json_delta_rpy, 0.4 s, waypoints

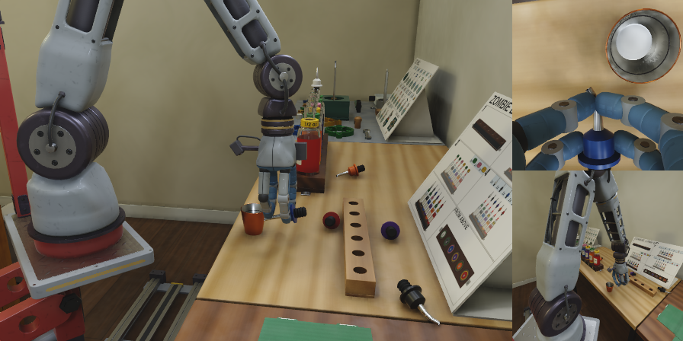R 619 -226 63, -4 -9 -100, 75 65 -9, 0, tips 18 -8 143, 18 5 142, -18 19 146, -18 -18 146. Base. Camera 148 -830 400, 54 78 -31, 82 -57 -1

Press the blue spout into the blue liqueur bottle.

{"arm": {"position": {"x": 60.7, "y": 68.9, "z": 71.6}, "rotation": {"roll": -7.5, "pitch": 10.0, "yaw": 36.5}, "thumb": {"thumb_x": 0.0, "thumb_y": 2.9, "thumb_z": -1.4}, "index": {"index_x": 0.0, "index_y": -4.6, "index_z": -1.9}, "middle": {"middle_x": 0.0, "middle_y": -19.0, "middle_z": -7.5}, "ring": {"ring_x": 0.0, "ring_y": 18.5, "ring_z": -7.5}}, "base": {"forward": 0.0, "left": 0.1, "turn_left": 0.0}}
